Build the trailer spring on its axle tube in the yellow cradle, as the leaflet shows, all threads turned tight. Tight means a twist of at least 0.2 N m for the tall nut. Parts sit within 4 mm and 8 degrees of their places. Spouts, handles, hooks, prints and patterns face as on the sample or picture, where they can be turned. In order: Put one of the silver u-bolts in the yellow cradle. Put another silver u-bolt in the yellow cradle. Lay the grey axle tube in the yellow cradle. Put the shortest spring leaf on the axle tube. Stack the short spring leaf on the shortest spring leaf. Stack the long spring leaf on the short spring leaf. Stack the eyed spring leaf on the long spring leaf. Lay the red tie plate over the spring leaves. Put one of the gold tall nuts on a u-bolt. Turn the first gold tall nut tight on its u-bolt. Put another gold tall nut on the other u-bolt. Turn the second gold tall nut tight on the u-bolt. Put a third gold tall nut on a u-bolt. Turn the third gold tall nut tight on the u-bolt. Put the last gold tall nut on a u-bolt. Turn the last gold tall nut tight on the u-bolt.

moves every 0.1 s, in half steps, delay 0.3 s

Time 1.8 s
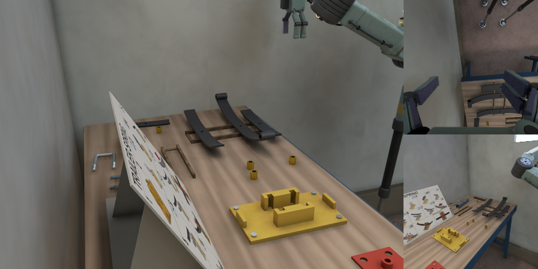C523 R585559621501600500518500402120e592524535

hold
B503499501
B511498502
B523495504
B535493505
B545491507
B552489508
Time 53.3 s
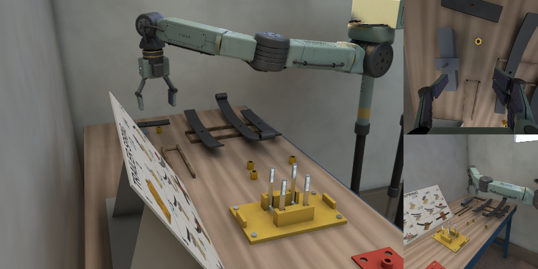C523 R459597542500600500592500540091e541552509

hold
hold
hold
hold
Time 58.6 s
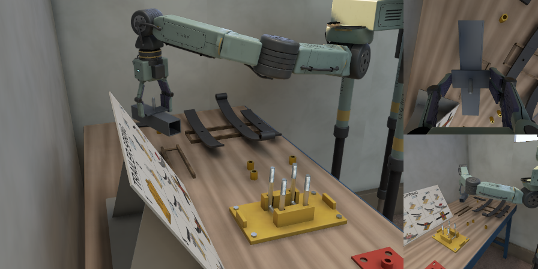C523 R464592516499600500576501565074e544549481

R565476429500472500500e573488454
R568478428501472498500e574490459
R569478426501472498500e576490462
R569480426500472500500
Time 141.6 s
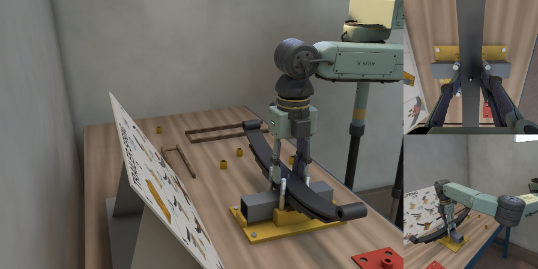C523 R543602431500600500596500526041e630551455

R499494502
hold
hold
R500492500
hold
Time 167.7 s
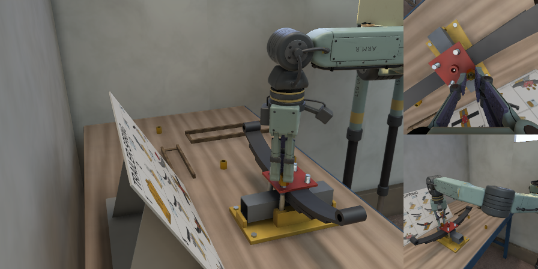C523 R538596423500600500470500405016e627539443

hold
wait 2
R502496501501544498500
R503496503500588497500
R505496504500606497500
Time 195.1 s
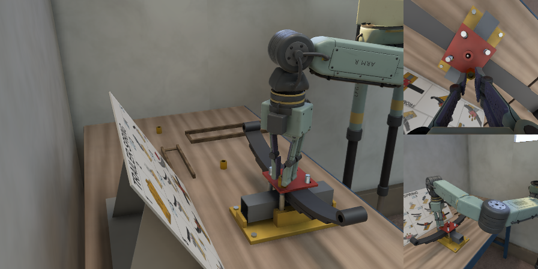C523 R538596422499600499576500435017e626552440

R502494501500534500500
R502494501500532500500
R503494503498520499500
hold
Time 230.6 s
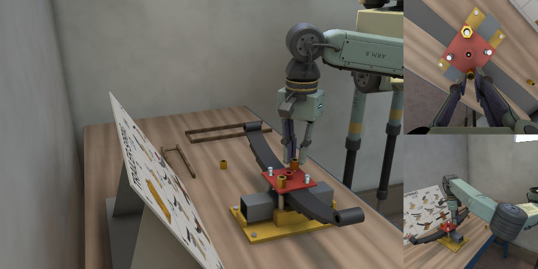C523 R549596440500600500426500567017e638552442

R499500494498608499500e499492502
R499500494498610499500e499492502
R499500494500608500500
R498500493500610500500e496494502
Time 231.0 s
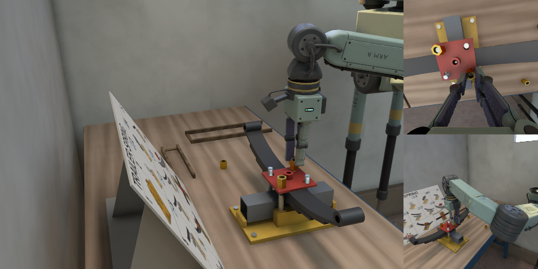C523 R550596440500600500498500600017e639553442

R497500495498608499500
R495500496498610499500
R495500496498608499500e493498499
R496500499500608500500e499482504
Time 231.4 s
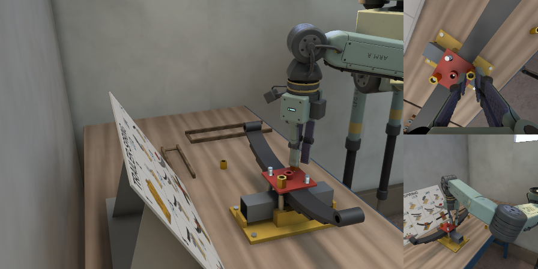C523 R549596439500600501572500569017e638552442

R496500499499610502500
R496500499499610502500e493512496
R494500501500610500500e496492502
R496500502499606502500
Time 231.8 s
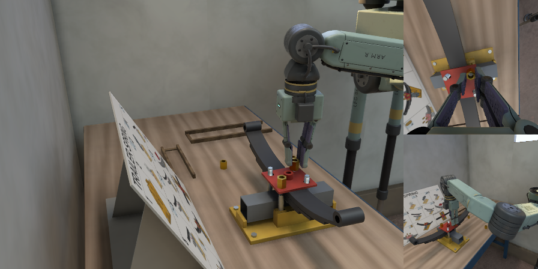C523 R548596438500600501600500495017e637552442

R497500503499596502500
R497498503499580502500
R497500500500550500500
R497500500500522500510
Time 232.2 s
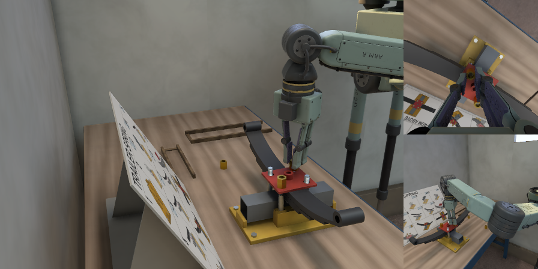C523 R547596439500600501565500424017e636552442

hold
hold
hold
R503500500500492500500
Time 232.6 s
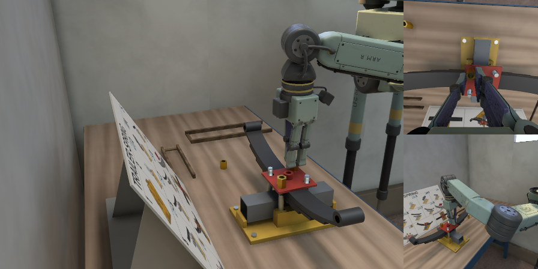C523 R547596439500600501530500405019e635555441

R503500497500454500500
R503500497500412500500
R503500497500390500500
R504500498500388500500
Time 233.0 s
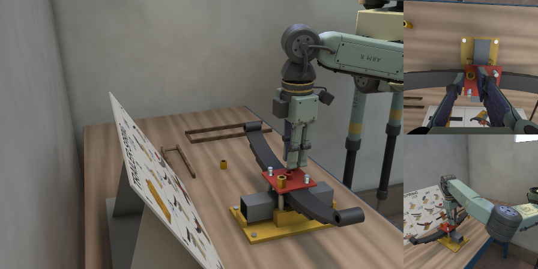C523 R547596439500600501532500405027e635555441

R505498497500388500500
R507500498502388501500e512468510
R506500499502390501500
R506500499500390500500
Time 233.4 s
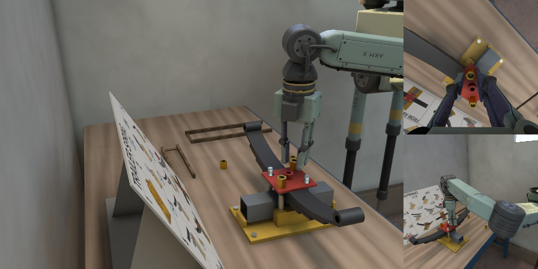C523 R548596438500600500587500451027e637550442

R504500501500390500500e505486507
R505500504500388500500e506498502
R503500505500390500500e506496502
R503498505500390500500e506502499
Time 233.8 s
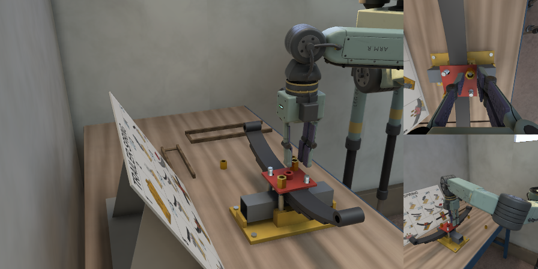C523 R549596438500600500595500532027e639543445

R503500505500388500500
R502500504502388501500e503504500
R499500504502386501500e503502500
R498500506500386500500e498504499
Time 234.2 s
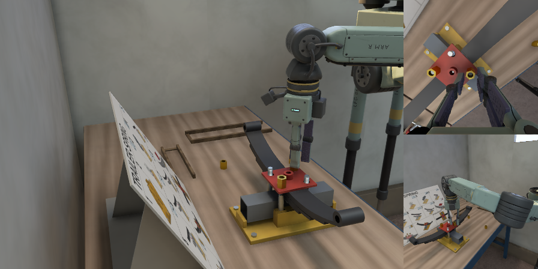C523 R550596439500600500540500592027e640543445

R498500506500390500500e496500499
R496500505500388500500e497496500
R496500502500388500500e496502499
R495500503500390500500
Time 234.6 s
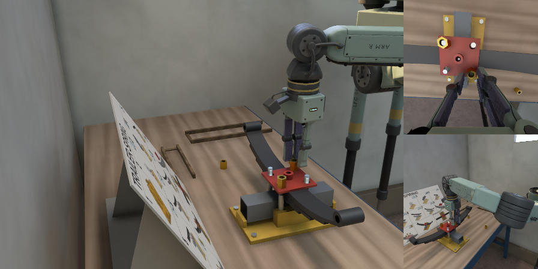C523 R550596440500600500458500591027e640543445

R495500503502388501500e494504498
R494498501502390501500e495506496
R494502498500390500500e494504498
R494502498500390500500e493502499
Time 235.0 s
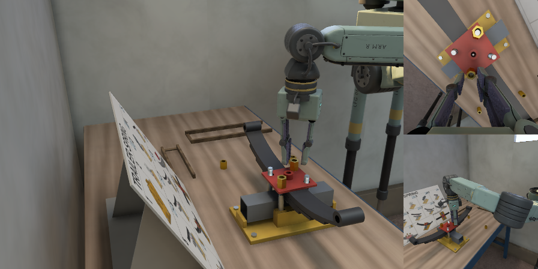C523 R549596441500600500404500529027e639542446

R496500499500412500500
R498498499500438500482
R498498499500464500500
hold
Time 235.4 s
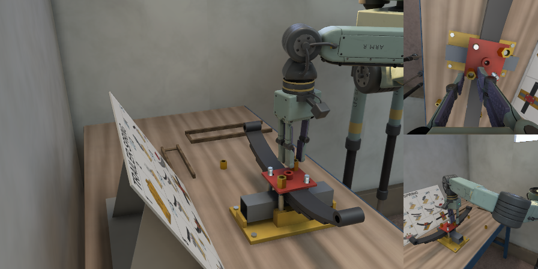C523 R548596441500600500414500450027e638543445

hold
hold
hold
hold
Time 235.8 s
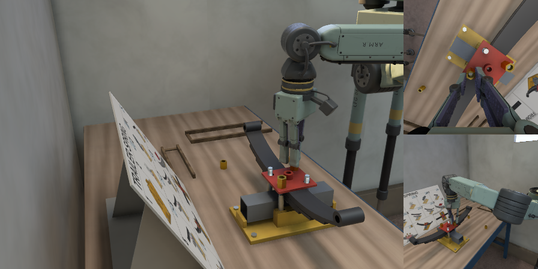C523 R547596440500600500432500426017e638540446

hold
hold
hold
R502502501500546500500
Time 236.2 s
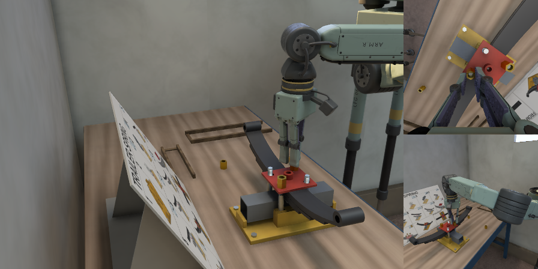C523 R547596440500600500432500427017e638540446

R505502504500590500500
R506502502500608500500
R506502502501610498500e501540486
R506502499501610498500
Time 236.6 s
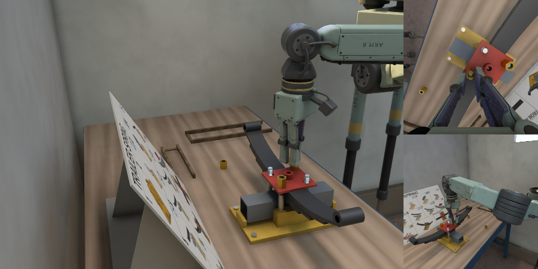C523 R547596441500600500423500436016e638541446

R506500499501608498500
R506500499500610500500
R504502498500608500500e503512497
R504500495498608499500e502496501
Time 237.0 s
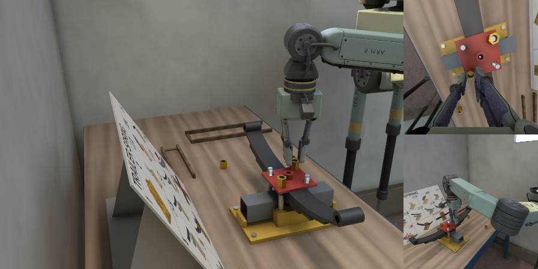C523 R548596441500600500401500512016e638549443

R504500495498612499500
R502500494498610499500e500500500
R502500494498608499500e500490503
R499500494498608499500
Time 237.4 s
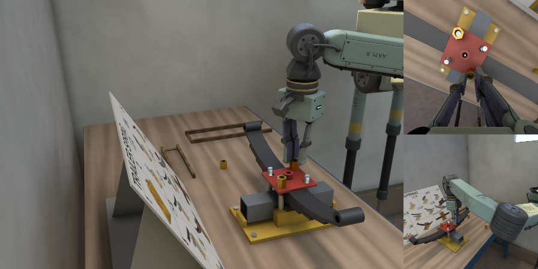C523 R549596440500600500441500581016e639552442

R499500494498610499500e497500500
R497500495498612499500e499492502
R498500496500610500500
R495502496500610500500e496500499
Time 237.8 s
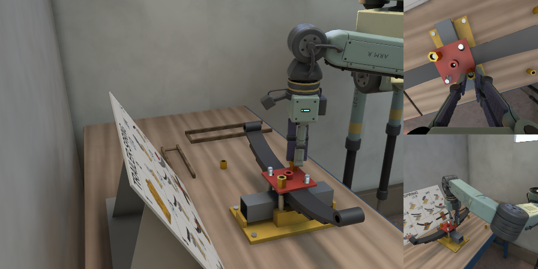C523 R550596439500600500518500598016e639553442

R495502496500608500500e496492502
R496502499500608500500
R496502499500610500500e494510498
R496502499500608500500e496492502
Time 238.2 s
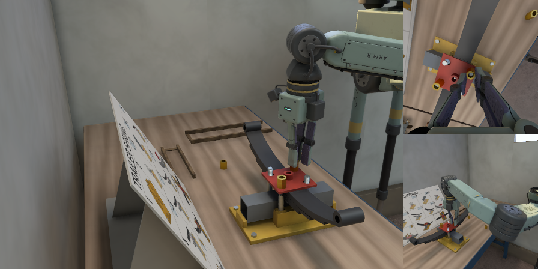C523 R549596438500600501585500553016e638552442

R496502502499608502500
R496502502499610502500
R495502503500606500500e496494502
R496502502498596499500
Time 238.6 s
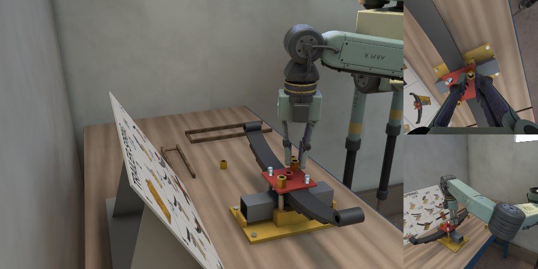C523 R548596438500600501597500475016e637552442

R497500503500580500500
R499500502500550500500
R500500500499522502510
hold
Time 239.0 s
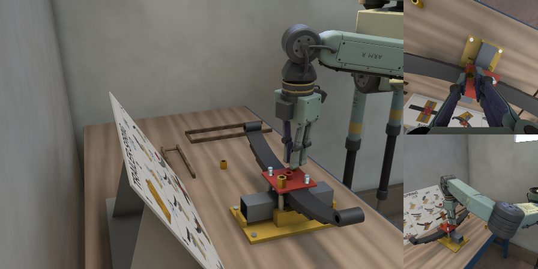C523 R547596439500600500552500414016e636552442

hold
R499502502500500500500
R500502500500492500500e502492501
R501500498500454500500e505484504
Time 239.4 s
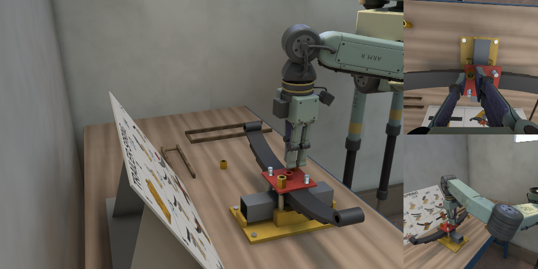C523 R547596439500600500531500405022e636554441

R503498497500412500500
R503500497502392501500
R505500497502390501500
R505500497500390500500
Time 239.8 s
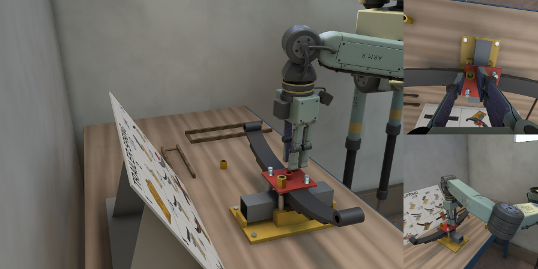C523 R547596439500600500537500407027e636552442

R507500498501390498500e507464514
R506500499502388501500
R506498499500388500500e507492504
R506500502500388500500
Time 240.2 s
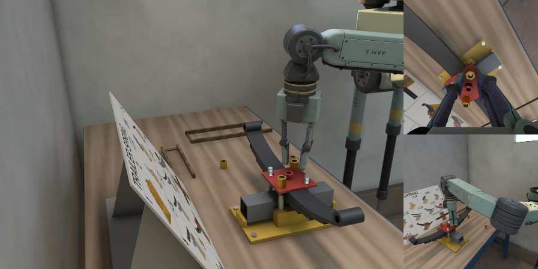C523 R548596438500600500596500471027e638547443

R505502504500388500500e506504499
R503500505500388500500e504506498
R502500504502388501500e504498501
R502500504502388501500e503502500
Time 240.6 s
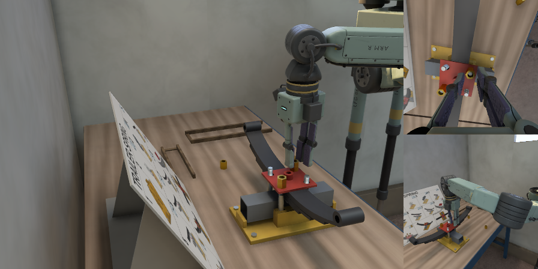C523 R549596438500600500586500551027e639543445

R501500506500390500500
R499500507500388500500e498504499
R501498506500386500500e498502499
R497500503500390500500e497504497
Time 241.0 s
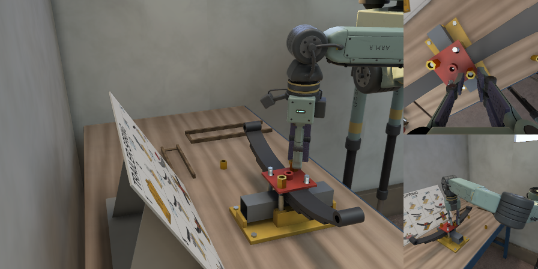C523 R550596439500600500529500596027e640543445

R496500505500388500500e496502499
R496500505502390501500e496496502
R495500503502388501500e496502499
R494500501500390500500
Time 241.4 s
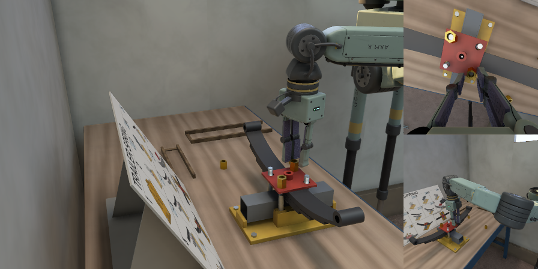C523 R550596440500600500440500580027e640543445

R494502501500386500500e493498499
R496500499500386500500e494504498
R494500498502392501500
R494500498502410501500e494504498
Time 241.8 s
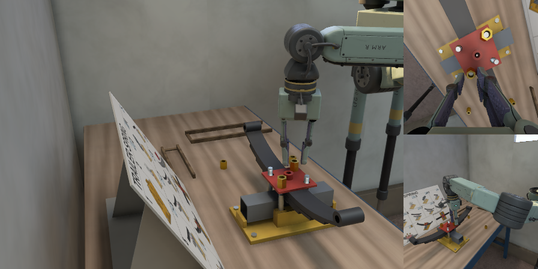C523 R549596441500600500402500520027e639542445

R497498497500438500483e495514493
R498500499500466500500
R500500500
hold
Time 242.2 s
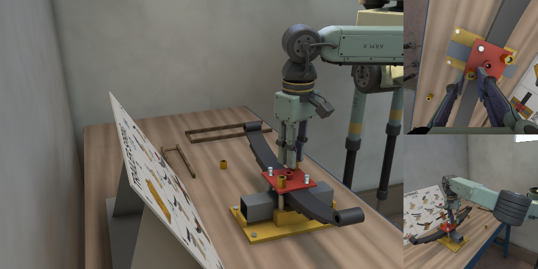C523 R547596441500600500422500437027e638542445

hold
hold
hold
hold
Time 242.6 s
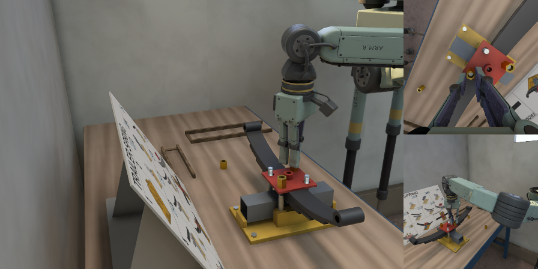C523 R547596440500600500433500426017e638543445

hold
hold
R503500503500544500500
R505500504500588500500
R506500502501602498500
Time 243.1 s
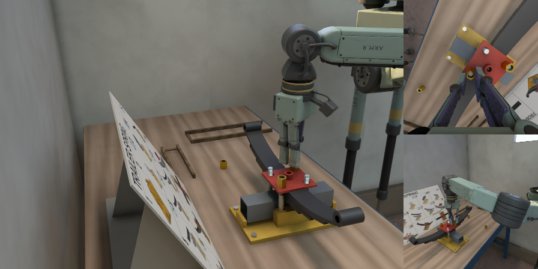C523 R547596440500600500433500426017e638543445

R506500502500604497500
R507500501498606499500e498532490
R506500499498606499500
R506500499498606499500
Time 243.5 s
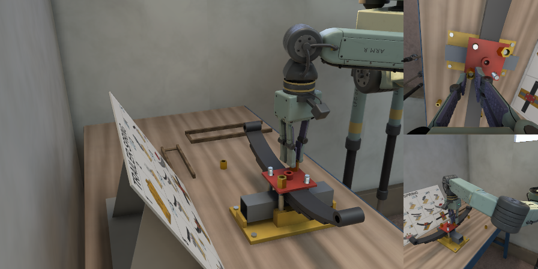C523 R548596441499600500405500468017e638547443

R504500498500602500500e504498501
R504500498500592500500
R504500498498580499500
R503500497498564499500
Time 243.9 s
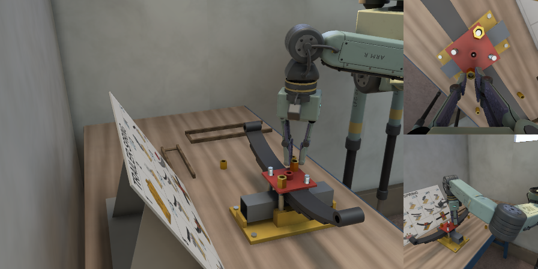C523 R549596441500600500407500537017e638554442

R501500498498552499500e500490503
R501500498498542499500e505476507
R501500498500534500500
R501500498500532500500
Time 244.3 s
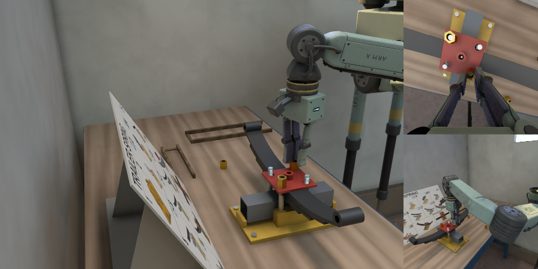C523 R550596440500600500452499588017e638554441

R501500498498532499500
R501500498500532500500
R501500498500532500500
R501500498500532500500
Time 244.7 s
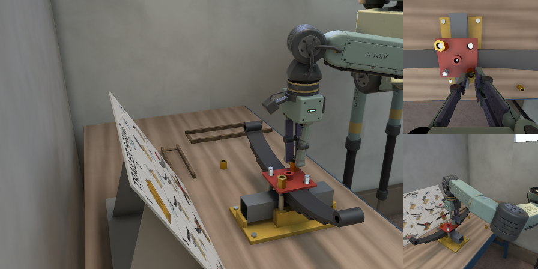C523 R550596440500600501478499598017e639552442

R501500498500532500500
R501500498498530499500
R501500498498532499500e502484504
R501500498500532500500e504472508
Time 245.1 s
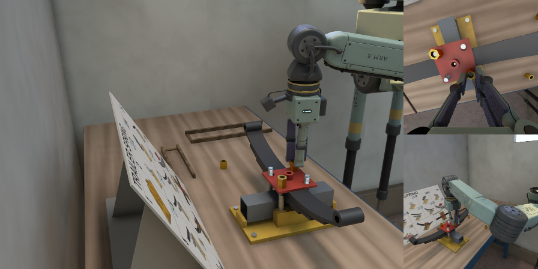C523 R550597439500600501503499600017e639554442

R501500498500532500500
R500500497498532499500
R500500497498532499500
R501500498500532500500
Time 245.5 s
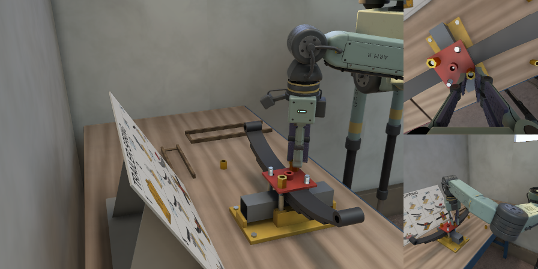C523 R550597439500600501526499597017e639552442

R501500498500530500500
R500500500500532500500
R498500499500532500500
R498500499500532500500
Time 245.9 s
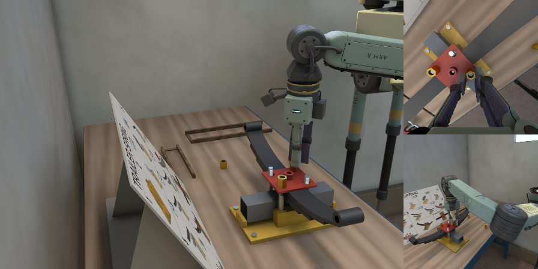C523 R550597439500600501548499588017e639553442

R500500500500532500500
R500500500499532502500e503488503
R500500500499532502500e505474507
R498500499500532500500
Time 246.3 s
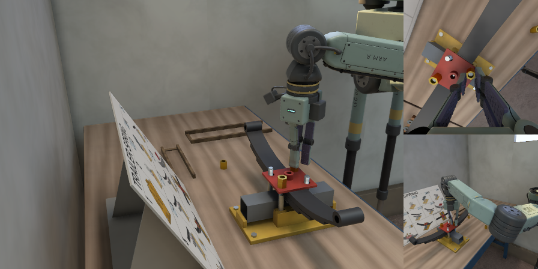C523 R549597438500600501568499574017e638554442

R498500499500532500500
R500500500500532500500
R500500500499532502500
R500500500499532502500
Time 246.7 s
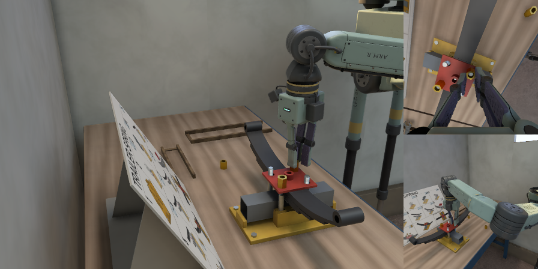C523 R549597438500600501583500556017e638551442

R498500499500532500500
R498500499500532500500
R500500500500532500500
R500500500500532500500
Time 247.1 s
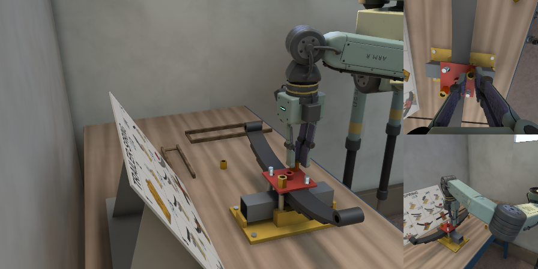C523 R549597438500600500594500534017e638553442

R500500500500532500500e502486504
R500500500500532500500e505474507
R500500500500532500500
R500500500500534500500
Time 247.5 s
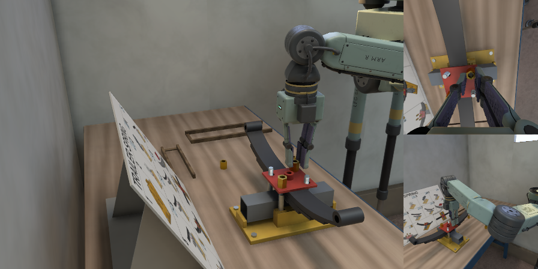C523 R548597438500600501599500511017e637555441

R500500500500532500500
R500500500500532500500
R499500502500532500500
R499500502498532499500
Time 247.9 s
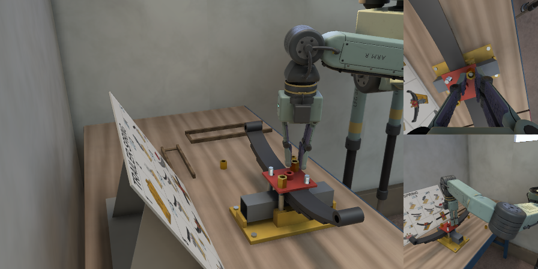C523 R548597438500600501599500487017e637552442

R499500502500534500500
R499500502500534500500
R499500502500532500500
R499500502500532500500e502486504
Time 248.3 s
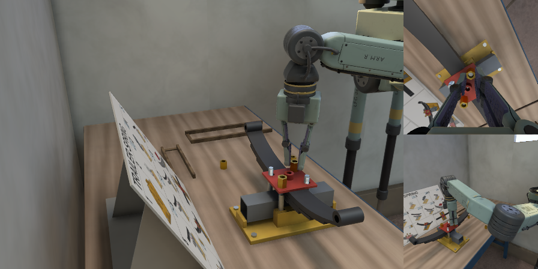C523 R548597438500600501593500464017e637554441

R499500502500532500500e504472508
R500500500500524500500
R500500500500516500500
R500500500500512500500
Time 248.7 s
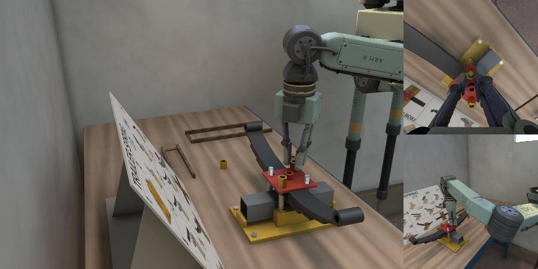C523 R548597438500600501582500443017e636553441

R500500500500512500500
R500500500500512500500
R500500500500512500500
R500500500500512500500
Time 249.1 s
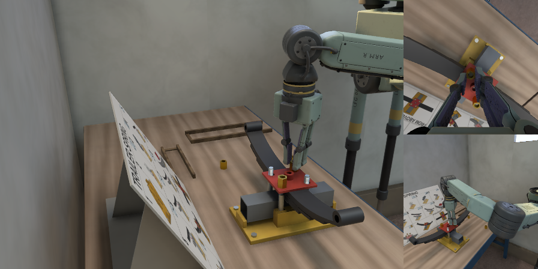C523 R547597438500600501574500433017e637552442

R500500500500512500500
R500500500500512500500
R500500500500514500500
R500500500500512500500
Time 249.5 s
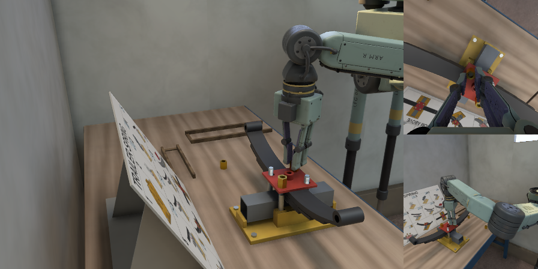C523 R547597439500600501568501427017e636552442

R500500500500514500500
R499500502500522500500
R499500502500528500500
R499500502499532502500
